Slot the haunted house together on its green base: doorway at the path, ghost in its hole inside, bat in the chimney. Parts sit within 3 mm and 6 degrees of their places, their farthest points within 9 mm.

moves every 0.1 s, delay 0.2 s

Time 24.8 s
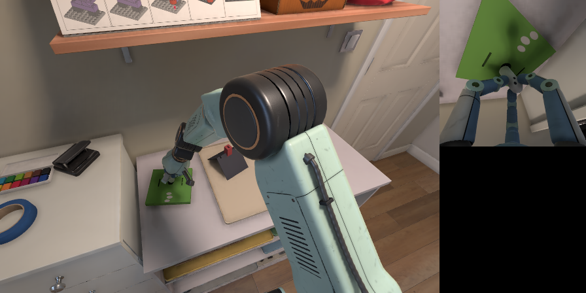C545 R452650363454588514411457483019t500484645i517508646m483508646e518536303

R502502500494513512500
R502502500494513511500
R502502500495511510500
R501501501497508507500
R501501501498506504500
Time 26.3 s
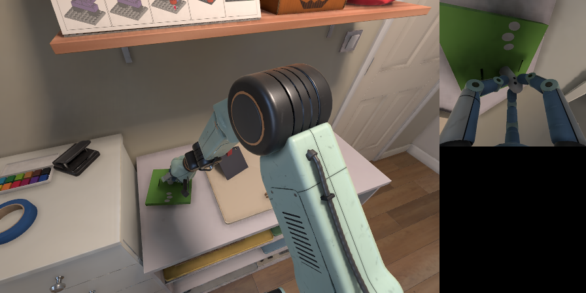C545 R453653364439576522427435523019t500484645i517508646m483508646e520537306

hold
Ri494498497m506499498
Ri495498498m507497498
Rm506498498
Rt500497500i499500499m503500498
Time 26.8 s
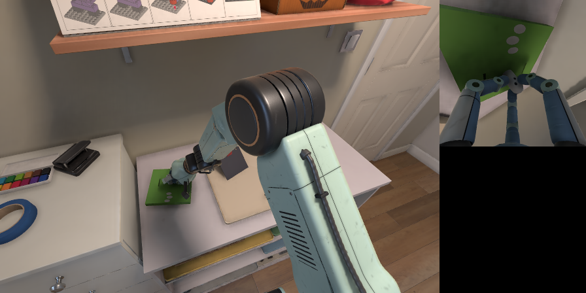C545 R453656364439576522427435522019t500484645i516509646m483509646e520539307

Rt500490501i505504500m495504499
Rt500486501i509506500m491507500
Rt500488501i510506501m490507501
Ri507504501m494504501
Rt500498500i503502500
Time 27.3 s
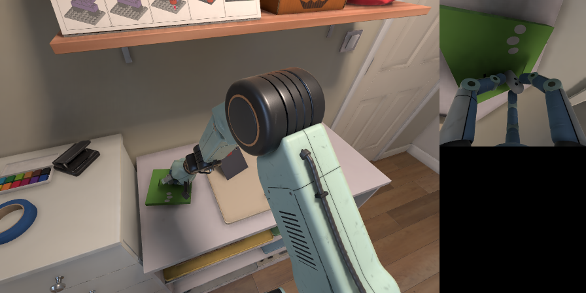C545 R453656364439576522427435522032t500475646i521512646m479512646e520539307

hold
Rt500498501
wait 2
R500488500t500504500i496498500m505497500
R500475500t500505500
R502467499i496498500m505497500
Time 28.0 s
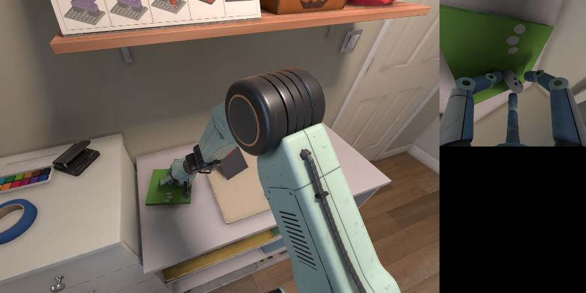C545 R453655364439576522427435523045t500470647i527515646m474515647e520539307

R506466499499501500500t500504500i496498500m503498500
R517474499497503500500t500501500i498499500m503498499
R529486499494504499500t500504498i495497498m506496497
R541493499491506499500t500501499i498499499m502498499
R550496498489508499500t500504499i495497498m504497498
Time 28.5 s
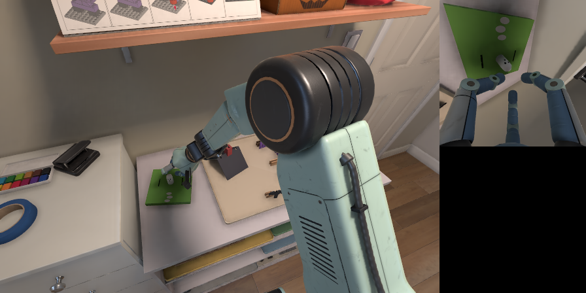C545 R458640363440577522428436526031t500476646i522513646m480511646e526529299

R554498497489509498500i497498499
R554498497489509498500m503499499
R553498498489509498500t500497501i503501502m496503502
R554498498489510498500i503502502
R554498498490510497500t500497501
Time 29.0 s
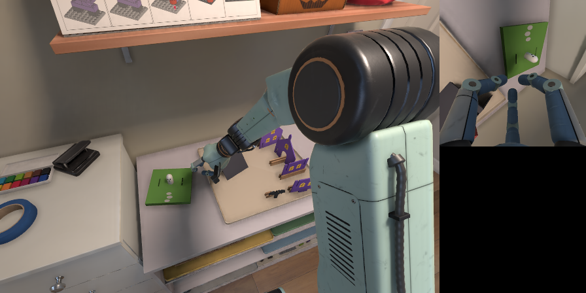C545 R486638362445582516432445549021t500480645i517510645m485508644e536524296

R554498497490509497500t500499501
R554498498490509497500
R555498498489510497500
R553498498490510497500
R553498498490510496500
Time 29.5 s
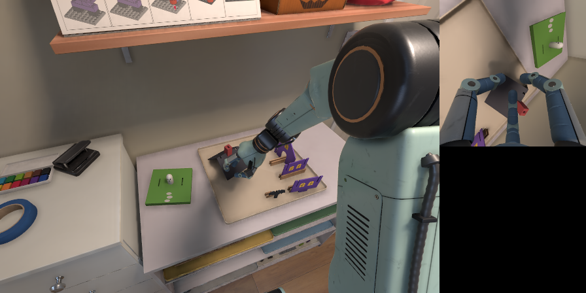C545 R515637362451587509441459570029t500477647i520511646m481511646e546522295

R553498498490510496500
R555498498490511496500
R554498498491510496500
R555498498491510496500
R554498498491510496500
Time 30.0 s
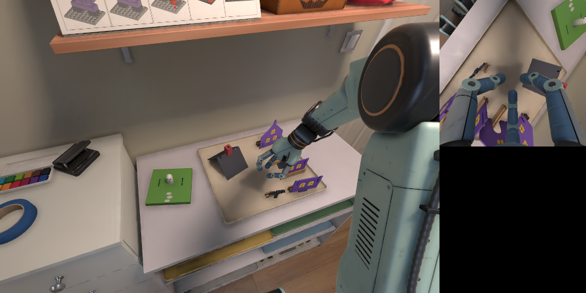C545 R545636361458591502454477586029t500477647i520511646m480511646e554522296

R553498498491511495500
R551498498492510495500
R547500498493509496500
R535505499495507497500
R523509500496505497500
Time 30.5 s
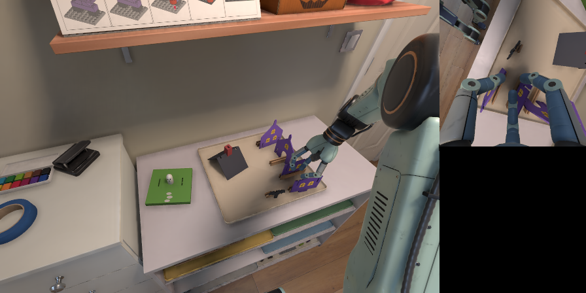C545 R573635360464593495470494595029t500477647i520511646m480511646e564525300

R510507500
hold
hold
hold
R500508500
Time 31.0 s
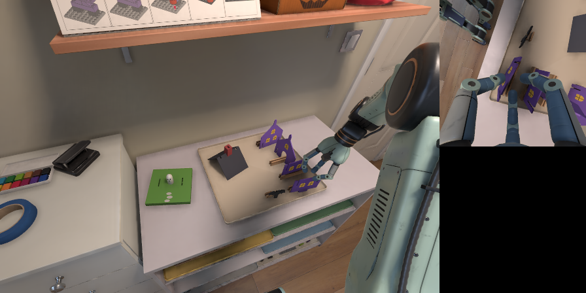C545 R582637360467594493476499597029t500477647i520511646m480511646e569528303

R500517501t500505500i496498500m504498500
R500522501
R500523500t500504500i496498500m504498500
R500520499t500503499i496498499m503498499
R500516500t500505500i497498500m503498500
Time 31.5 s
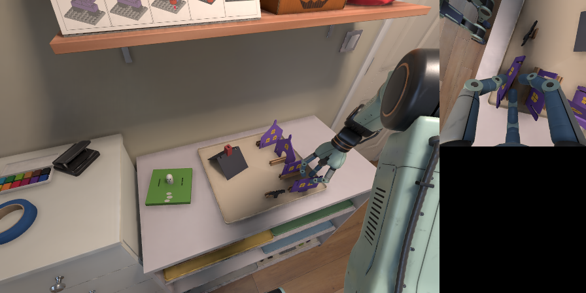C545 R582645360467594493476499597022t500481647i517510646m483510646e570531305

R500509500t500505500i496498500m503498500
Rt500504500i497498500m503498500
R500500500t500505500i496497500m504498500
Rt500505500i496498500m503498500
Rt500505500i496498500m504498500
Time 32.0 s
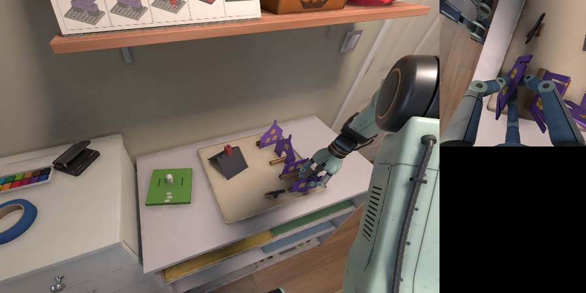C545 R582650360467594493476499597011t500487646i512507646m488507646e572534308

Rt500501500i499499500m500499500
Rt500504498i495496497m504497498
R500499500t500507496i491494495m508494495
R500491500t500510494i489493493m511493493
R500482500t500509495
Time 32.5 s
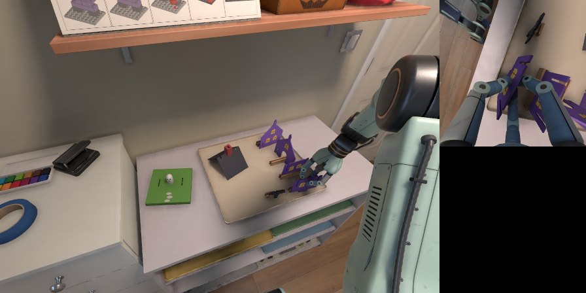C545 R582650360467594493476499597006t500490647i510506647m490506647e571534308

R500477499t500510495i491493494
R500478500m509494495
R500487500t500509496i492492495
Ri490493494
hold
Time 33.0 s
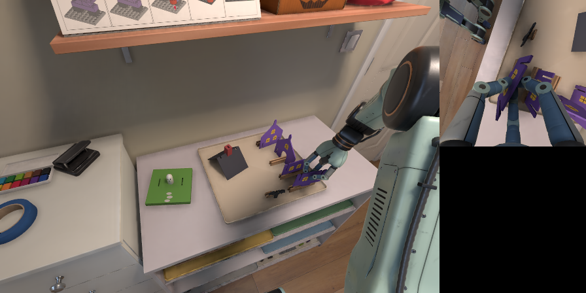C545 R582641360467594493476499597003t500491646i508506646m492506645e570530304

hold
R487499501500504498500
R472498501500508496500
R457497501499513494500
R449496501500516493500
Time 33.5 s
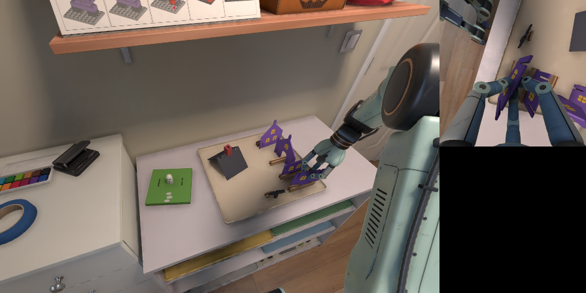C545 R578640360469595494480500598003t500491647i507506646m492506645e568529303

R445496502501517492500
R443496502501518492500
R445497502501518493500
R444497502502518494500
R445497502503518494500
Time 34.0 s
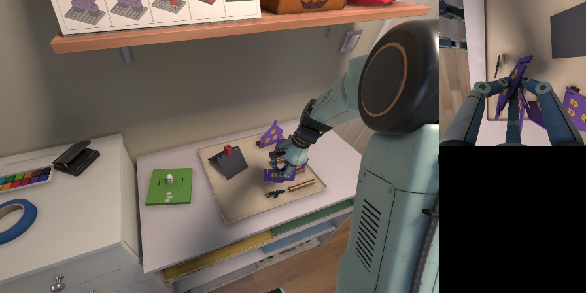C545 R551638361482598503510499599003t500491647i507506646m492506645e553521295

R445496501503518495500
R445496501503518495500
R444497502504519495500
R443497503505519496500
R444497502505519496500
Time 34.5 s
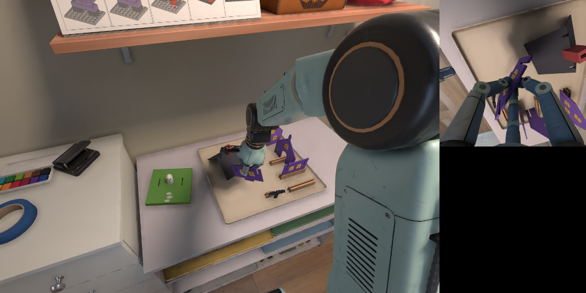C545 R521637361495599512541491591003t500491647i507506646m492506645e542519289

R445497502505519496500
R444497502506518496500
R445498502507518497500
R445498502507518497500
R445497502507518497500
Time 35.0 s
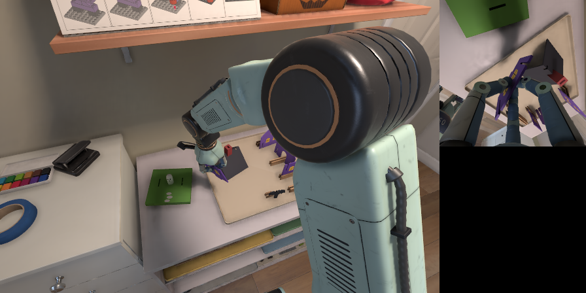C545 R491635362509597522568478570003t500491647i507506646m492506645e528523291

R445497502508517498500
R445498502509517498500
R445498502509517498500
R444498502510517498500
R445500502510516498500
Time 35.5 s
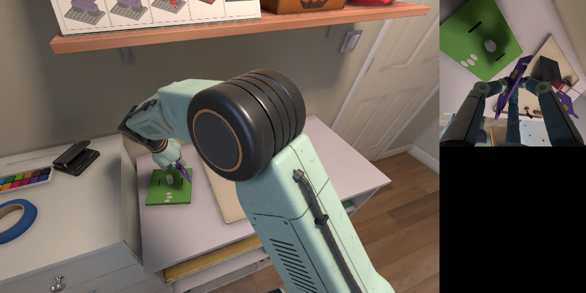C545 R461633362522593530585466541003t500491647i507506646m492506645e509534294

R450505502510514499500
R456511502509512500500
R470520501506508500500
R484528501504504500500
R495528501
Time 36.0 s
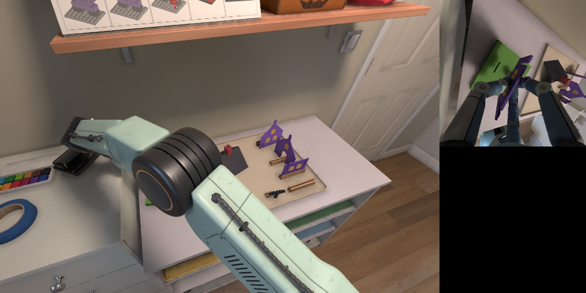C545 R435636362533587537591460511003t500491647i507506646m492506645e487557296

R499524500
R497518499
R496510498
R496503498501500497500
hold
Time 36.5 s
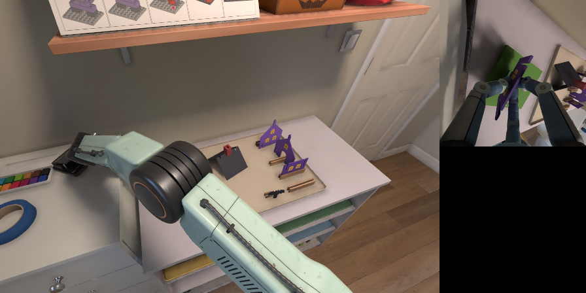C545 R432647363531587538593463508003t500491647i507506646m492506645e483566297

hold
R494505497501499495500
R492507496501499493500
R491508496
R489509496501500493500
R488509496
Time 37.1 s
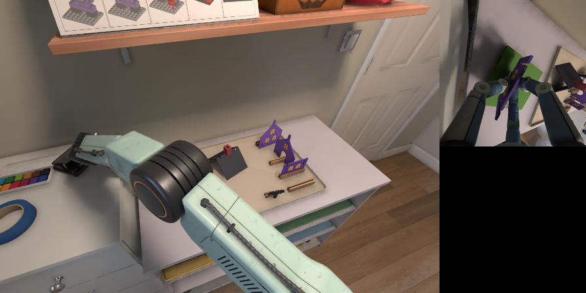C545 R432647363531587538593463509003t500491647i507506646m492506645e482566297

R488509496502500493500
R492507496502501497500
R497505496502501502500
R502502497502501505500
R507500497501501508500
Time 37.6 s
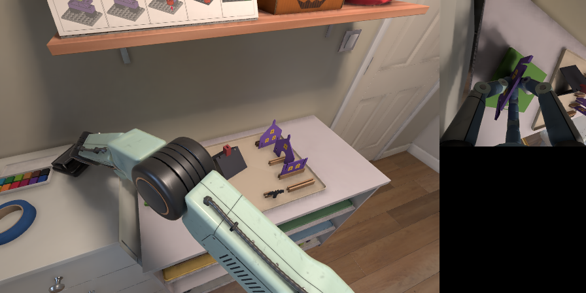C545 R431648363525590537595470510002t500491647i507506646m492506645e484563297

R512499499500500511500
R514500500499500514500
R515502500499500515500
R514504500499500514500t500509495m506492496
R511504500499500509500
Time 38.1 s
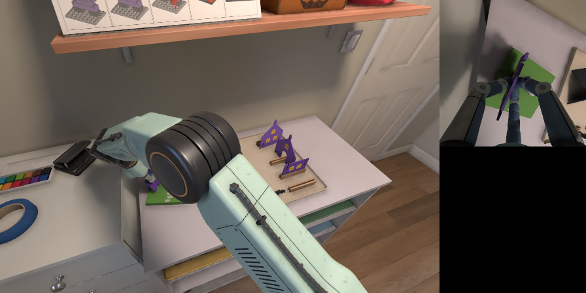C545 R434647363506593537599490510002t500491647i507505646m494507645e494549297

R505505499
hold
hold
R501500499499500498500
R499497499499500495500i491494495m505492496
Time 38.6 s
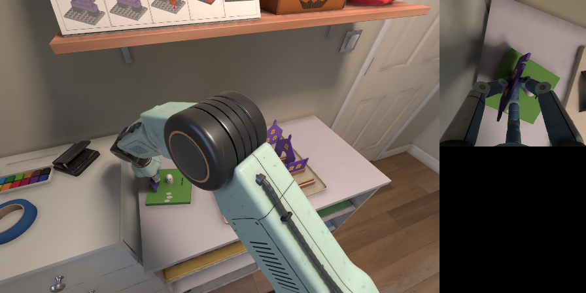C545 R437647363493593536599504510001t500491646i507505645m494506645e501543297

R495498500500500490500
R492499500501500486500
R490501499502500483500
R489502499502500482500
R489502500501500482500
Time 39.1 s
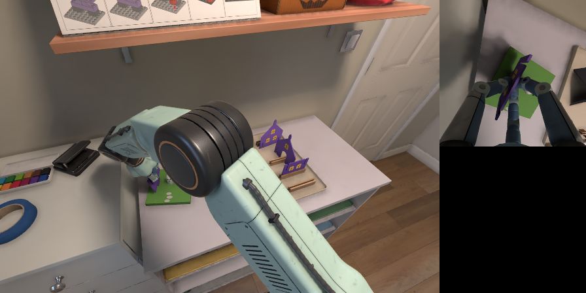C545 R436647363505593536599491510002t500491646i506506646m493506645e496548297

R490502500501500484500
R493502500501500487500
R493502498501500491500m508494495
hold
R492505498500501495500
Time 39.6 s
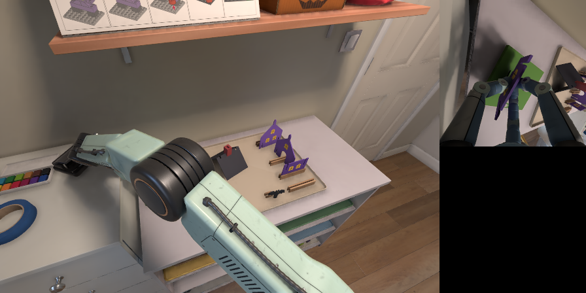C545 R432647363530587538593464509002t500491647i506506646m493506645e483564297

hold
hold
R491506497501504494500
R490509497501506494500
R488510497501506494500
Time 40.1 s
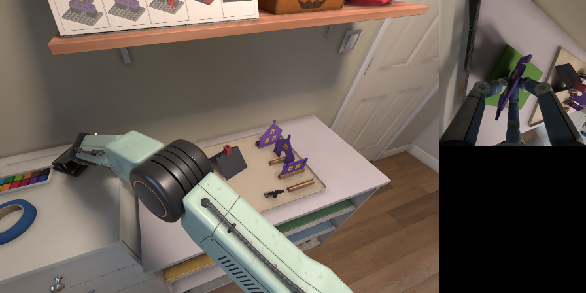C545 R432647363530587538592463511002t500491646i506506646m493506645e482565297

R486510498
R486510498
R487512493500502491500
R491511491499502497500
R495510490498502503500
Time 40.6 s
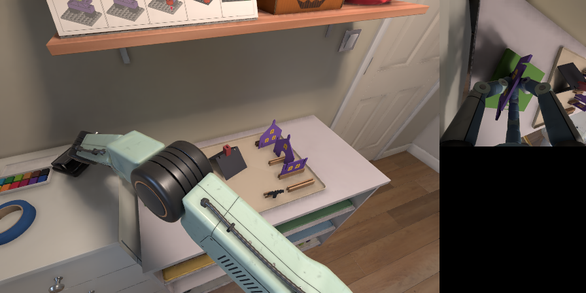C545 R430647364528588538594467506001t500491646i506506646m493506645e482566297

R500504492498503506500
R505501494500502509500
R510500496500501511500
R513501499500501513500
R515503501499501515500
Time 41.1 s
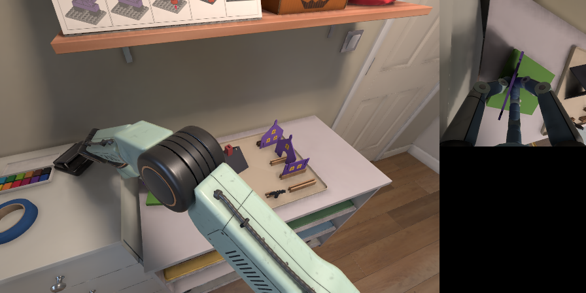C545 R432648363516592535598481506002t500491647i507505646m495508645e489557298

R515505500499500514500
R511506499499500509500
hold
hold
hold
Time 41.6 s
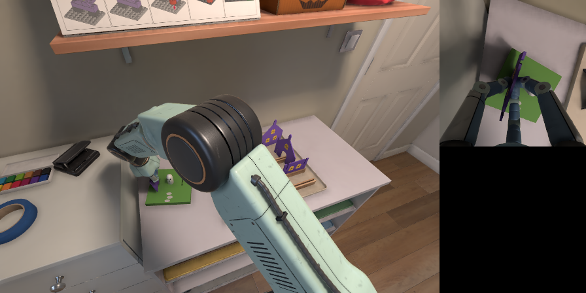C545 R436647363494594535600505506001t500491646i507505646m495507645e500544298

R502503499499501498500
R500499499499501495500
R495500499500500490500
R492501499501500486500
R490501499501500483500
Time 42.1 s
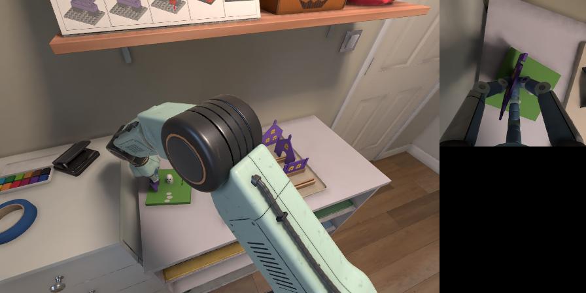C545 R437647363497594534600501505001t500491646i507505646m495507645e499545297

R489502500501500482500
R490503500501500483500
R491503499501500484500
R493501499501500487500i492493495m507494495
R492502498501500490500i492494494m506493495
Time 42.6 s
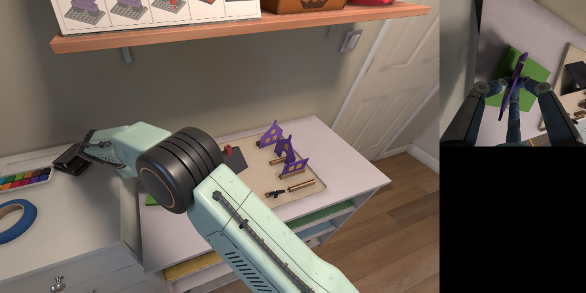C545 R433648362524590536596472505001t500491646i507505646m495507645e486560297

R491504498
hold
R491505497501502493500
R491504497
hold
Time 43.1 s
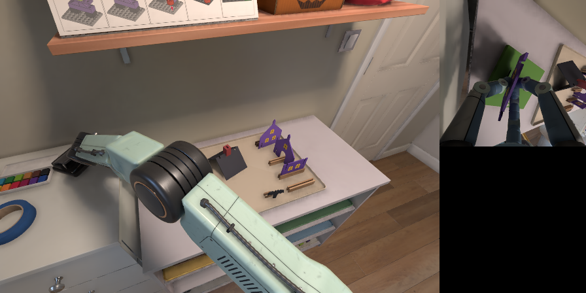C545 R431647363530588536593465507001t500491646i507505645m494507645e482566297

R491504497501503493500
R489505497501508494500
R488507497502513496500
R487507498502511495500
R488508494
R487509493499503491500
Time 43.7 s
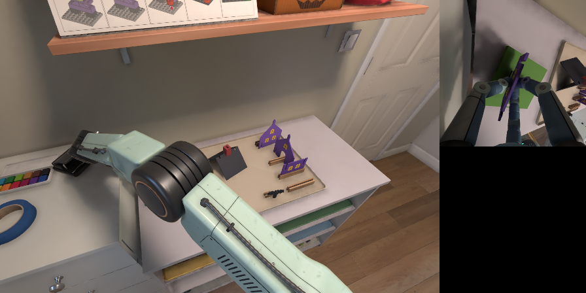C545 R430647363529589535595469499001t500492646i507506645m494507645e482567298

R486510491499502492500
R491510490498502497500
R496509489497501503500
R501505489497502506500
R505499494500501509500
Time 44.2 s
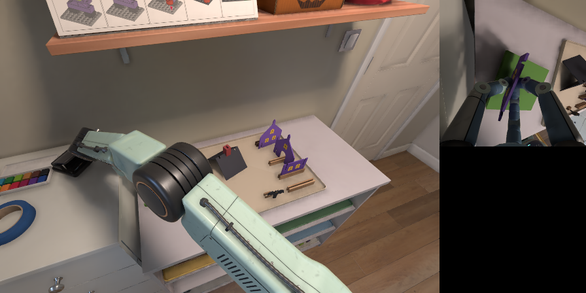C545 R429648364525590534597474496001t500492646i507506645m494508645e483566298

R510499497500501511500i491494495m505491496
R513499500499501514500
R514501501499501515500
R514504500499500514500
R510505499499500509500
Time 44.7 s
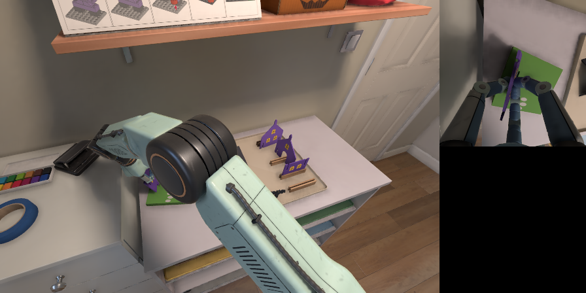C545 R433648362506595531600495495002t500491647i508504645m496508644e494551298

R505505499
hold
hold
R501501499499501498500
R499497499500500496500
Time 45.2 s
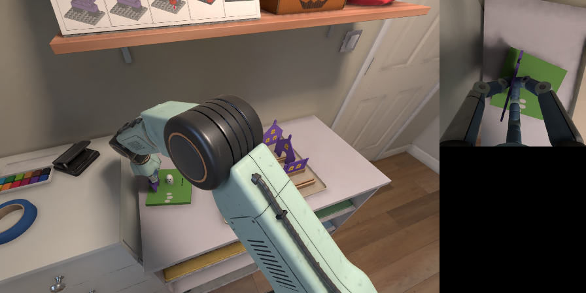C545 R436648363493595530600509495001t500491646i508504645m496507644e500545298

R495498499500500491500
R492500499501500486500
R490502499501500483500
R489502499501500482500i492494495m507493495
R489503500501500482500
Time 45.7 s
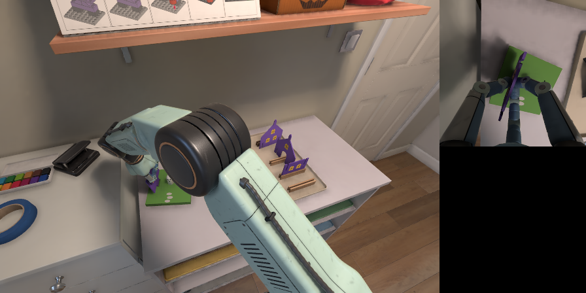C545 R435647362506595530600496495001t500491646i507505645m495507645e495549298

R490503500501500483500
R493502499501500487500i492493495m506492496
R492502497501500491500i491494495
R491503497501500492500
hold
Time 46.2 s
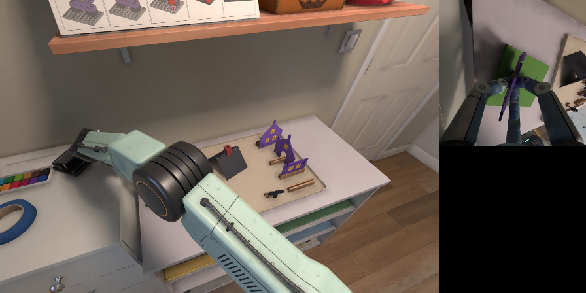C545 R431648362531590532595469495001t500491646i507505645m495507645e482568298

hold
hold
R491505496501502494500
R491507496501503495500
R490507496
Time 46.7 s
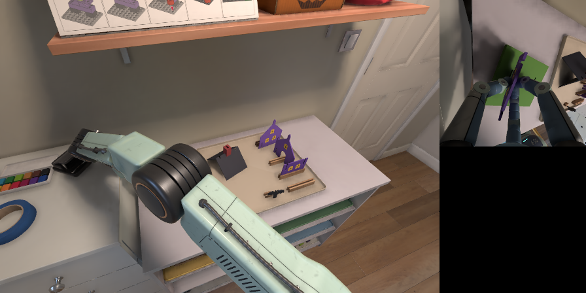C545 R431648362531589532595468496001t500491646i507505646m495507645e481568298

R489507496
R487508496
R487508497501501492500
R491506496501501496500
R496506493500501502500
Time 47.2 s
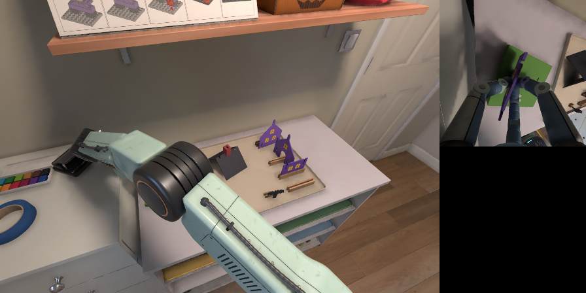C545 R430649362528591531596473494001t500491646i507505646m495507645e482568299

R502503494499502505500
R506500495500501509500
R511500498500500512500i491495494
R513501500499500514500m504491496
R514503500498501515500m504492496
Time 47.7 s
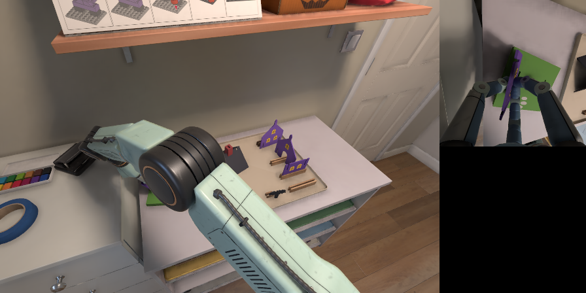C545 R432649362515594531599486494002t500490647i508504646m496508645e489557298

R514505500498501514500
R511505499499500509500
hold
hold
hold
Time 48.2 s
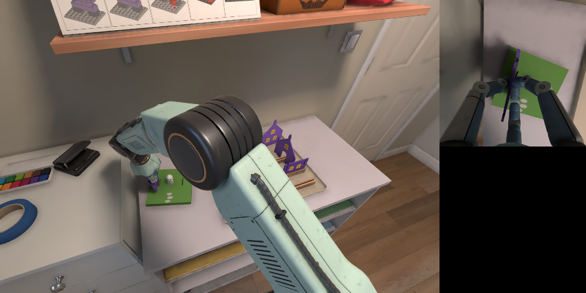C545 R436648362492595529599510494001t500490647i508503645m497507644e500544298

R501502499499501498500
R499498499499501495500
R495499499500500490500
R492500499501500486500
R490501499501500483500
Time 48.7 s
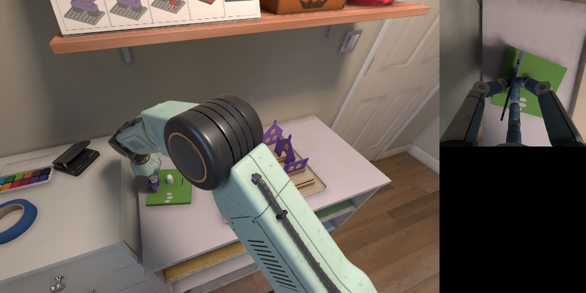C545 R437647362495596529600507493001t500491646i507504645m496507644e499545298

R489502499501500482500
R490502500501500482500
R491502500501500484500
R493502499501500488500
R493502498501499491500
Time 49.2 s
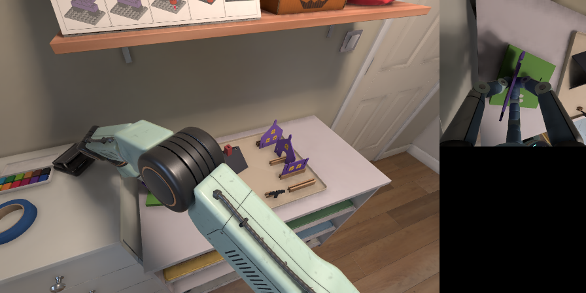C545 R433648362524592531597477493001t500491646i507505645m495507645e487561298

R492503497501500493500
hold
R492503497
hold
hold
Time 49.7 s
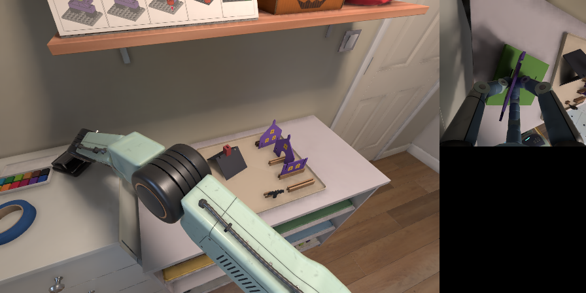C545 R431648362531590531595469494001t500491646i507505645m495507645e482568298

R492504496501503495500
R491504496502504496500
R490505497502503495500
R488505497501502494500
R487506497
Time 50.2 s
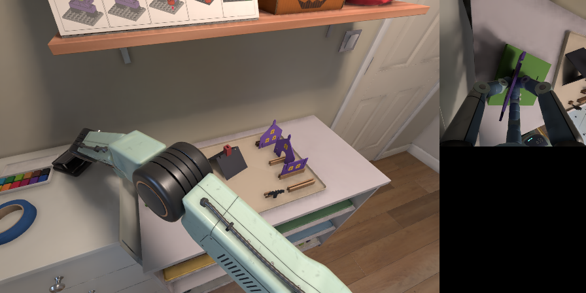C545 R431648362530590531595472491001t500491646i507505645m495507645e482567298

R487506497501501494500
R491504497501501498500
R496503495499502503500
R502500496499502506500
R507498497500501510500
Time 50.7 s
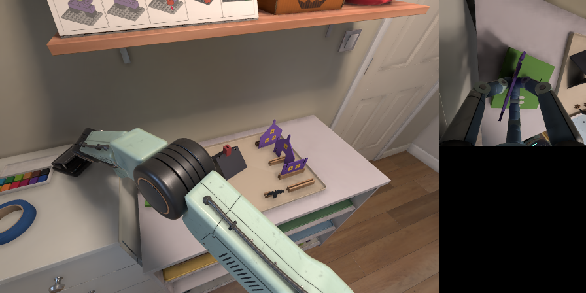C545 R430649362524592532597478491001t500491646i507505645m496508645e484564298

R511498499499501513500
R513499500498501514500
R514502500499500515500
R514503500499500514500
R510504499499501509500
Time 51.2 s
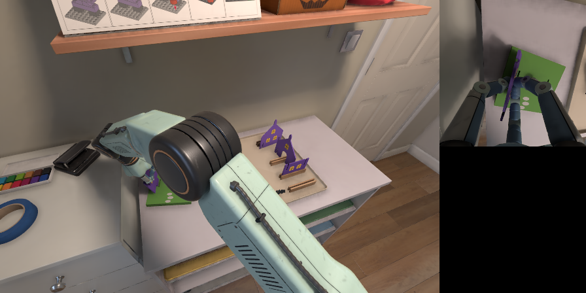C545 R434648362504596529600499490002t500491647i508504645m496508644e495550298

hold
hold
hold
R500500499499500498500
R499497499499500496500
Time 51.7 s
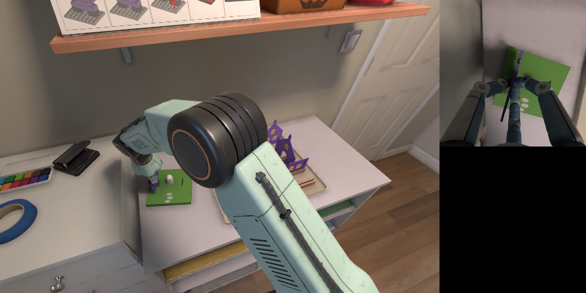C545 R437648362491595528599513490001t500491646i508504645m496507644e501543298

R495498499500500491500
R491499500501500486500
R489501499502499482500
R489502499502499481500
R490503499501500482500
